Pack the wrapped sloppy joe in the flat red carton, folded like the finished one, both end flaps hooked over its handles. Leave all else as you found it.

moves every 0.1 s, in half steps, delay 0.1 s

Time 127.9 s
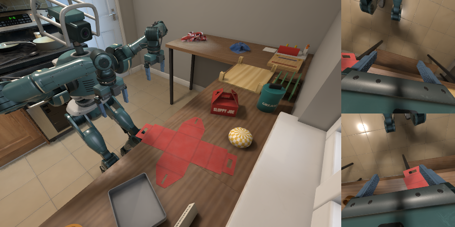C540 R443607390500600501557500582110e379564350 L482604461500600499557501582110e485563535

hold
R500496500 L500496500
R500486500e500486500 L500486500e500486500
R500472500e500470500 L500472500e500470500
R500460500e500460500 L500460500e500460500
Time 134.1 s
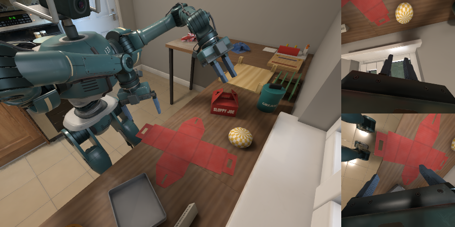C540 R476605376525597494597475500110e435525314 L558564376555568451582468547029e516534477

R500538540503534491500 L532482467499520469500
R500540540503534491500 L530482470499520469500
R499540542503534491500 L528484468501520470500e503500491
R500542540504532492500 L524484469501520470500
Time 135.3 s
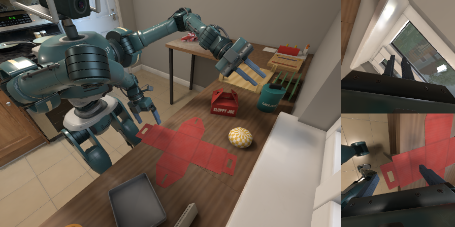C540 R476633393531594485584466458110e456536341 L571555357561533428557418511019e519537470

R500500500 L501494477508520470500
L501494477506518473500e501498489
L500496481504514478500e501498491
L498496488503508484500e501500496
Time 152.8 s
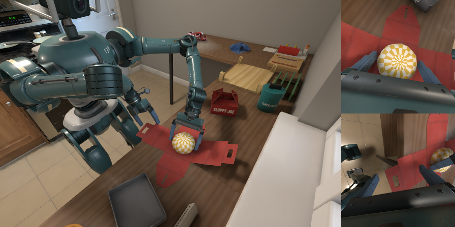C540 R475638396543588479579452462110e461548344 L517634363474582448411500545110e524562462

L519444509499494509500
L531454505498488515500
L542462500498482521500
L549468495498478528500
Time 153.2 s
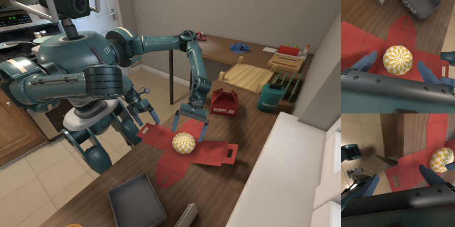C540 R475638396543588479579452462110e461548344 L521624365472580446409495540110e524560465

L552472492497478530500
L552472492497478530500
L550472493497476530500
L546474494496476528500
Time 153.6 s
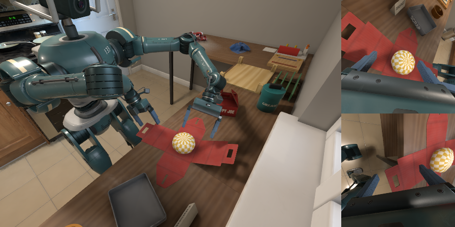C540 R475638396543588479579452462110e461548344 L534617363464570439407472523110e524564465

L541482496496476528500
L533492498497476530500
L529496497497476530500
L527498498497476530500
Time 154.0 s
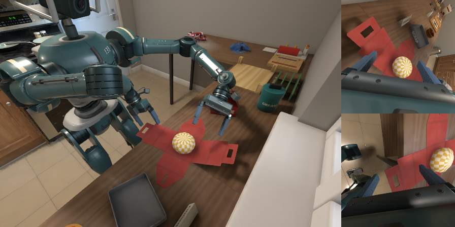C540 R475638396543588479579452462110e461548344 L541614363461561431411455510110e524567464

L527498498496476528500
L527500500496476528500
L527498500497478530500
L527498498497478530500
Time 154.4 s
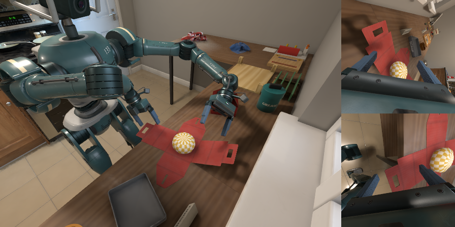C540 R475638396543588479579452462110e461548344 L547613363462550423423436496110e524571465

L527500498497476530500
L527498498498478528500
L521498500498484521500
L512498498498488513500
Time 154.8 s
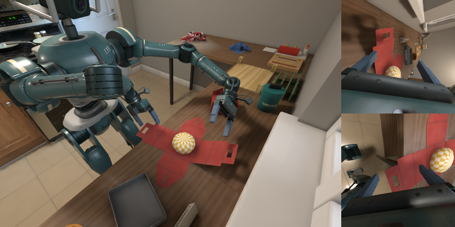C540 R475638396543588479579452462110e461548344 L553613363465540415441420487110e523575465

L506500500
hold
L500500500500500500500
hold
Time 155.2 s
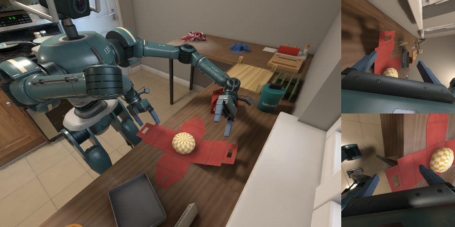C540 R475638396543588479579452462110e461548344 L555613363467537413447417484110e523576465

L500502500
R505506496 L499508498501500502500
R513512494499502498500e502522485 L500514494
R524520488e502538479 L501524489503500503500e500504481
R529526485e498532482 L499532484504500505500e499508471
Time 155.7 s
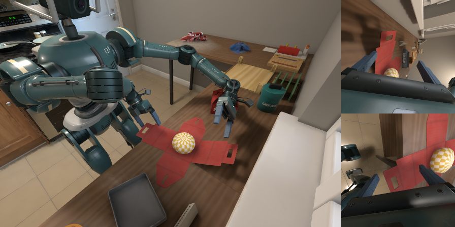C540 R478640395544587478578451461110e461553342 L555616362467537413448416483110e523577463

R527522485 L495530476
R520512492 L489526472501500502500
R515504493 L489518470
R511498495 L487510473
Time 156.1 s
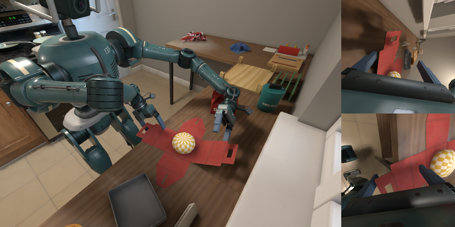C540 R482643392544587478578451461110e461555340 L553621357466538414450415483110e523579458

R509486495 L488500483499500496500
R507472496 L488492495496500493500
R507456496 L489488504493500490500
R510444497 L487490506491502486491
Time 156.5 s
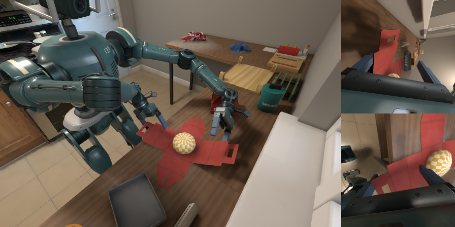C540 R484639391544587478578451461110e460553339 L551621354467537413447417484110e523580457

R515438493 L488490510490504482500
R520434490 L487490512489506478485
R527432485 L483490514487510477500
R530434482499500498500 L482490516485510473486
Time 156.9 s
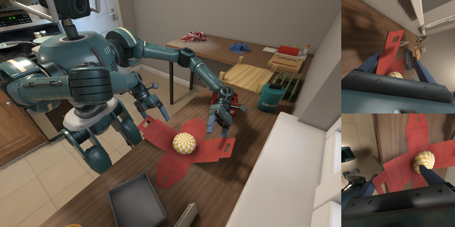C540 R489623389544587478578451461110e456543333 L547619356469534411433426494090e523580465

R534440481499500496500 L480492517485512471500
R536446480500498494500 L481492519484512469486
R538450480501498491500 L480494517484512469500
R538458480503496491500 L480494517486510469487
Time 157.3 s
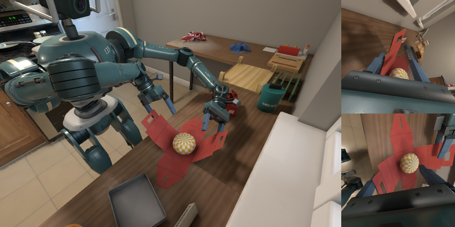C540 R495613386547586479577449462110e453538330 L544617360469532410420441506068e522582470

R538466482505494488500 L478496517487510466500
R536472482504494486500 L478498517487510466488
R534476483504494486500 L479500515488510468500e495500523
R534480481504492486500 L479502515488510468490
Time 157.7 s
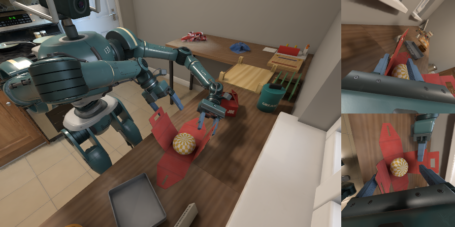C540 R503605382555582484574443463110e449536324 L539617363471531410408464517047e520583476

R532486482504492486500 L479502515489510466500
R530492482505494488500 L479504515489510466491
R530498482503494489500 L481506512489508466500
R530502482503494489500e491508484 L481510512490508468493
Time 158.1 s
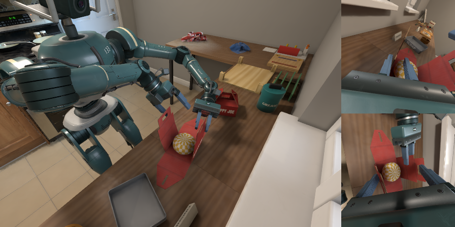C540 R511603378564576490569437465110e446537318 L534617366473532409404494527030e518584483

R528504483504494492500e491508484 L483508512492506469500
R526512483506494498500e493514483 L485508511494504473500
R520520483509496510500 L492506507494504481500
R515516487514496519500 L497504503
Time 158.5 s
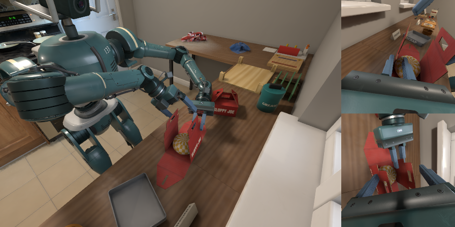C540 R517605374564576497571439465110e444540314 L531619369476532409406514530023e516586487

R511516488518498526500 L498500501499500498500
R509516489520498529496 L498500501500500500503
R507518489520498531500 L503500497
R503516491520498531486 L509500495500500500505
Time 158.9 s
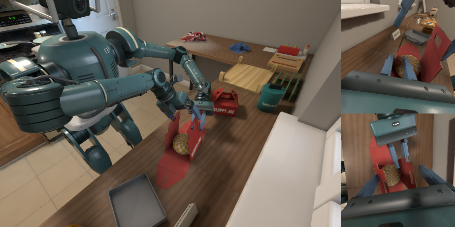C540 R519607372549587508581457459106e443543312 L531619369476532408406515530026e516586487

R499518490518498532500 L514498498
R495516491518500532490 L518496505
R493516492516500533490 L520492523
R493514492515500529495 L514490539503502501513
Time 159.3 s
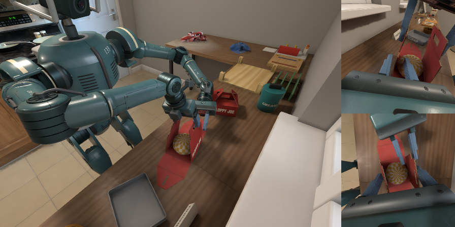C540 R518611370524594522589488455086e445551312 L535618370476532409406515530032e516586487

R494510495511500522500 L499500544506506505500
R495508497506500513500 L484516543511510507520
R497504499504500505500 L470534537516514510500
L463542530516516512513
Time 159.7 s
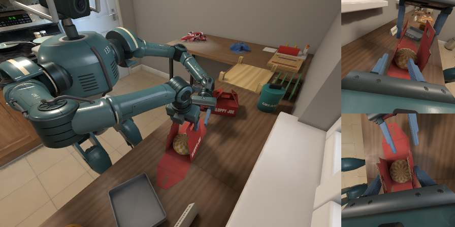C540 R517613369514595528589500455083e447554312 L533620379470537412407510536058e515584491

L469536520514514510500
R502500499 L479524513511510507500
L491510505
hold
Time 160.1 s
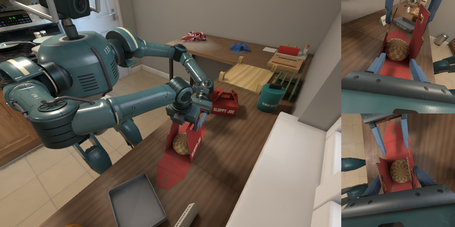C540 R517613369514595528589500455083e447554312 L527627382460542419410500545066e515584491

L500500500
hold
L500500500
L498504494
R500500500500500500490 L493508485e507500487
R500500500500500500490 L488514474e509502481
R500500500500500500490 L485516467500500500504
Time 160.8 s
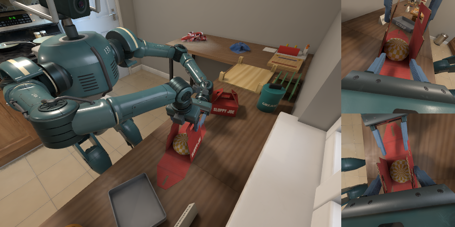C540 R517613369514595528589500455074e447554312 L526628380460542419410500545066e516584489

R502500499500500500490 L487516464
R504500499500500500490 L489514470500500500510
R503502497500500500490 L494510481
R504502499500498500490 L499506490
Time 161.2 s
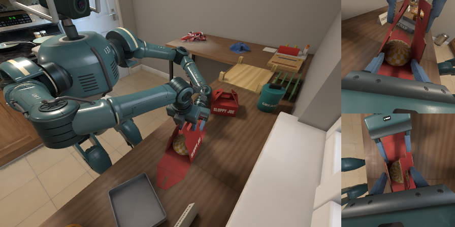C540 R518613369514595528589500455059e447554313 L524631374460542419410500545078e517587484

R504504499500500500490
R503506501500500500490 L501504497
R500508500500500500490
R500510500500500500490
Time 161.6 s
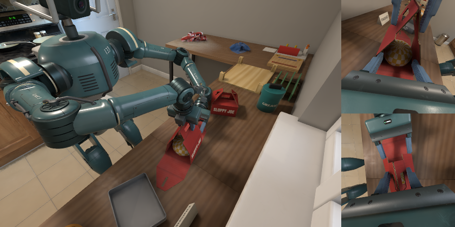C540 R518613369514595528589500455041e447555313 L524631373460542419410501545078e517587483

R500514500500500500490
R500522500500500500490
R500528500500500500490
R500534500501500502490
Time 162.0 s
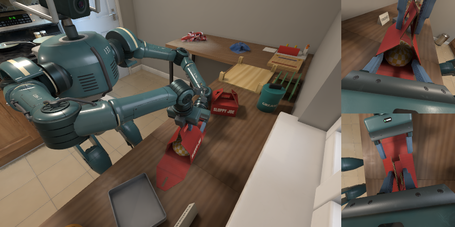C540 R518615369515595528589499455023e447556313 L524631373460542419410501545079e517587483

R500530500501500502493
R500526500
hold
hold
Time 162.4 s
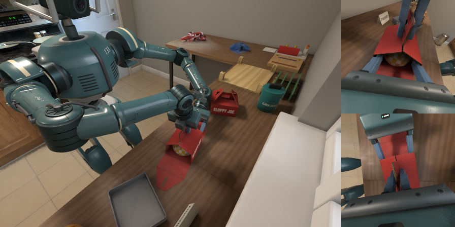C540 R519619369514595528589500455012e447558313 L524632373459542419411500545079e517587483

hold
R500500500
hold
hold
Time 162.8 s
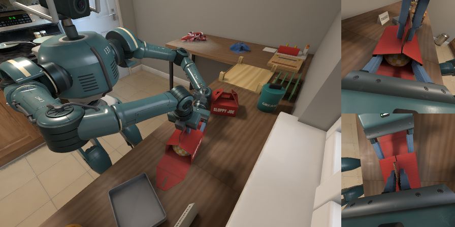C540 R519619369514595528589500455012e447558313 L524632373460542419411500545079e517587483

hold
hold
R500506500 L504496507500500500493
R500508500500500500503 L510492518
R498510501 L517484534
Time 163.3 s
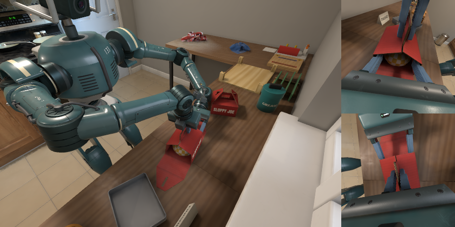C540 R519619369514595528589500455013e447558313 L524631374460542419410500545075e517586485

R496514501500500500494 L523480545500496500493
R496516501 L526482550502488499500
R496516501499500503496 L526488549506480500493
R498512501499500503497 L526492550508472500500
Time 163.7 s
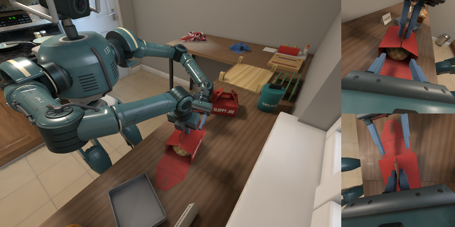C540 R518620369514595528589500455010e447558313 L528627382463542417409500541065e515584491

L526494550508468500493
R500506500500498500497 L524496551508466500500
R500504500 L527496552510464499493
R498500501 L527496552510464499500
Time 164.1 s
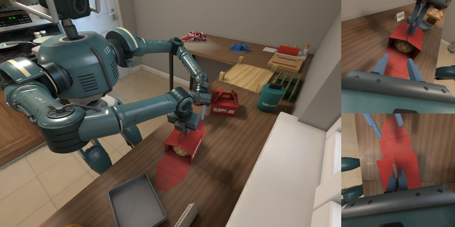C540 R518621369514595528590500455004e448559313 L534626394483548414402499519051e509578504

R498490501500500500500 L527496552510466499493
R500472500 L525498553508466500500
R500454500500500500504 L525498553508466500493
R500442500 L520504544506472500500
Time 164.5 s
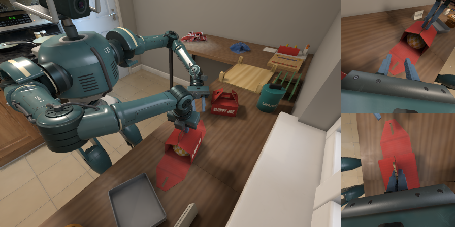C540 R518618369514595528590500455004e447557313 L540625405506554416400499492037e502571514

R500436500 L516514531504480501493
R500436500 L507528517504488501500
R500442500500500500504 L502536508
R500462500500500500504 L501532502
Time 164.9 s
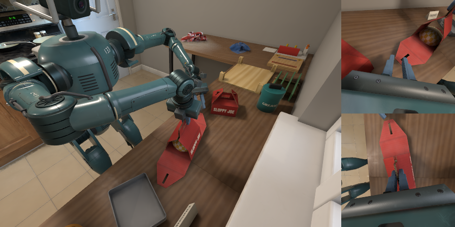C540 R518604369514595528590500456009e446550313 L543629413519557420403500476022e498569517

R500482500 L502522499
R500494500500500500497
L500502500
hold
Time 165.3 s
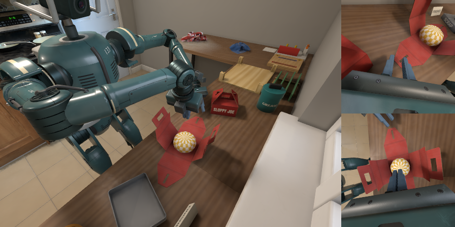C540 R518600369514595528590500455000e446549313 L543633413519558421403500476022e499570516

hold
R496500501499500498540 L498486492
R490498503498500494540 L495468483500500500508
R481496506495500489540 L490448469
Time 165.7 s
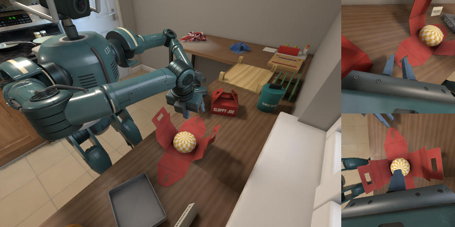C540 R518600369514595527590499456000e446548313 L543632412519557420403500476022e499570516

R474494510491500484540 L491434457500502500510
R469494514490500482540 L495442445496510501500
R468494512492500482540 L503462436494516502500
R470494511492498482540 L511478429492522500500
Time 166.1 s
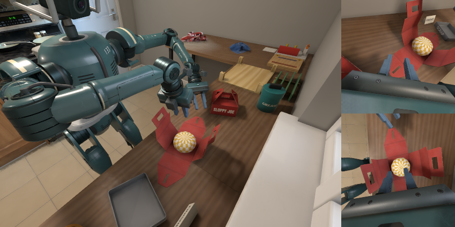C540 R511599372526594521589485456040e440544308 L541619402515556419402499481033e504570511

R470492511490498480540 L517486428490526501500
R468494512490500482540 L519490427489526504500
R469494514490500482540 L519490427489526504500
R470492511492500482539 L518490429488526502500
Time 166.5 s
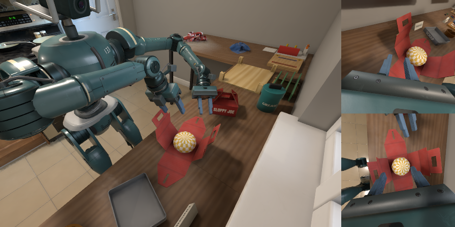C540 R504597374539591515586470458076e436539306 L545616386498550413400496500033e513576497

R469492514492500482500 L515492433488524502500
R471494513490500482500 L510500445492516500500
R474498512491500484500e494478506 L505508456496510499500
R485506511495500489500 L500512466
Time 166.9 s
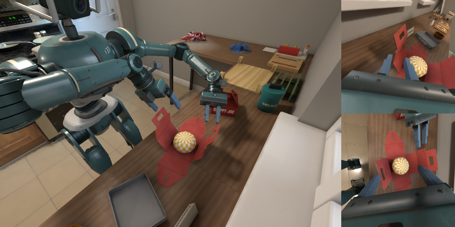C540 R499596376550586510581457460107e434536306 L548615373485544412401495514033e518581486

R497518509498500494500 L495514472
R507528508 L496516474
R514534506 L496516474
R520538504 L495514478
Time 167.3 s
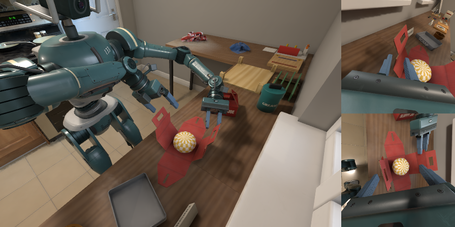C540 R497599378555583508579452461110e435536308 L547617367483543412401496517033e519584480

R524538503 L495512483
R527528500 L492506494
R528514495497500499500 L487500504499502498500e499490511
R531500490497500497500 L476496512496504493500
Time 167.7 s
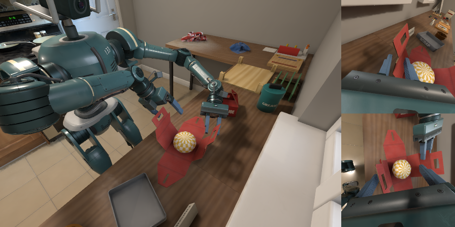C540 R502607379555583508579452461110e440541309 L546620363483544412401496516033e519585477

R535490485498500494500 L467492516494506487500
R538486480498500494500 L460494521492508482500
R541486477496500493500e498492501 L458494521490512476500
R543490478496500493500 L458498521490512474500
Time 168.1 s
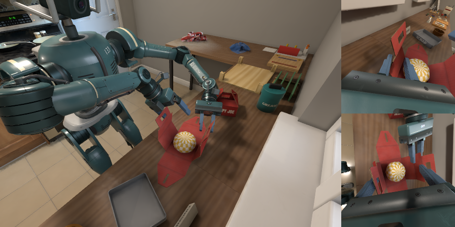C540 R511605375558581506577448462110e440541310 L538619367484541410403508521033e517584485

R542496479 L460500521490512476500
R533504484504500505500 L471504515493510483500
R524510488509500516500 L482504510495506491500
R514514491512500526500
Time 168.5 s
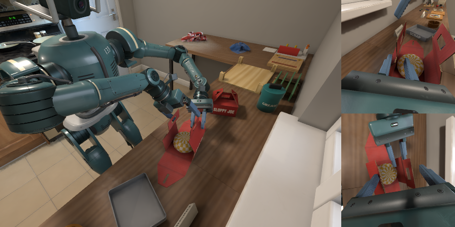C540 R518605372559581506576447463110e441542310 L532619370483539409407524527033e515586490

R509516495516500531493
R502518499517500534500 L500500500500500500500
R498518501517500534493
R494520502517500534500 L502500499
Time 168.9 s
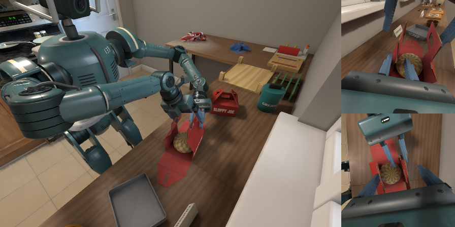C540 R520608371537592517587473458099e445548312 L531619371483538409407526528033e514586491

R491520505516500533493 L506500498
R491516505512500526500 L510498499
R494512502510500518493 L516496505
R496508501505500511500 L518488524
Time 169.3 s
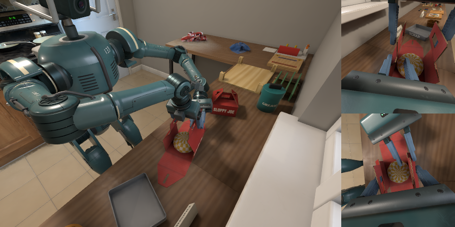C540 R519612372516595526590497456087e448553314 L532619371483538409407525528033e514586490

R500506500501500504493 L518484543503498501500
R500504500 L516488558504490505500
R500506500499500498493 L516496564507482508496
R500508500 L515506567510474512500
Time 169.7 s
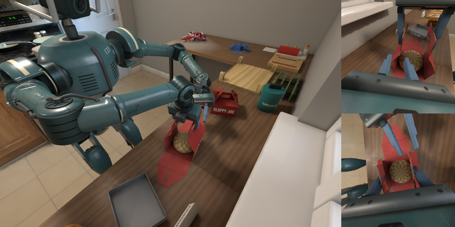C540 R519613372513595528590500456073e448554314 L536616381487540409406523524033e511582499

R500508500500500500493 L515512567511470513494
R500506500 L515516569513468515500
R500506500500500500493 L516516571513468515500
R500508500 L513516569513468515500
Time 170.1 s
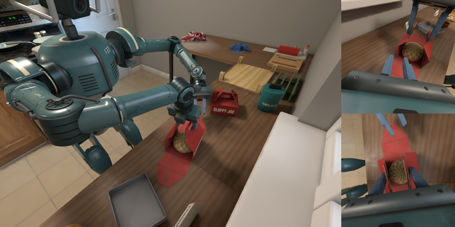C540 R519614372514595528590500456063e448555314 L539618394501546411401513506025e505576508

R500508500500500500493 L513516567513468515496
R499506498 L513516563511472513500
R500506500500500500493 L513512555510476512500
L507510536507484508500
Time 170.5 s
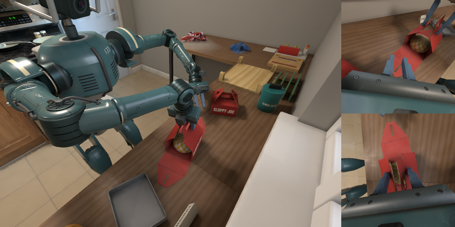C540 R519616372514595528590500456049e448556314 L542621409516554417401503484021e498570517

R500502500500500500493 L503504516503492503500
L502502506
R500502500500500500493
hold
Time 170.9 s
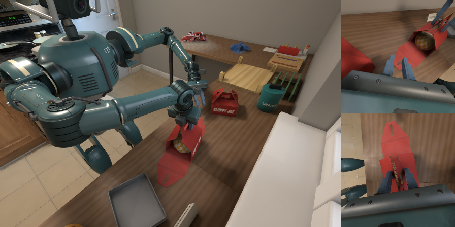C540 R519616372514595528590500456031e448556314 L543623414520557420403500476021e495568520

R500500500500500500493
hold
R500500500500500500493
hold
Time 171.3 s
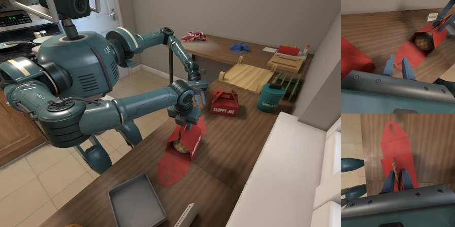C540 R519616372514595528590500456017e448556314 L543623414520557420403500476021e495568519

R502500499500500500495
hold
R500500500500500500497
hold
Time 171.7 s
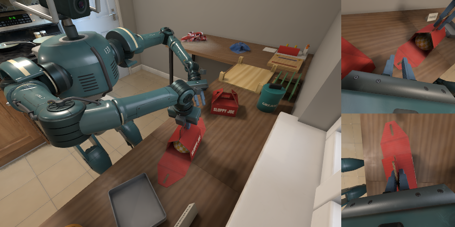C540 R519616372514595528590500456005e448556314 L543623414520557420403500476021e495568519

R500502500500500500497
hold
hold
R499498498500500500504 L500502500
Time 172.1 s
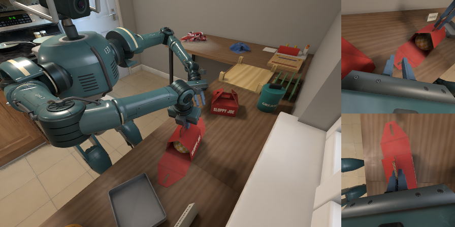C540 R519616372514595528590500456004e448556314 L543623414520557420403500476021e495568519

R499490498 L500504500
R496478495 L500510500
R495468491 L500518500
R495458489 L500526500
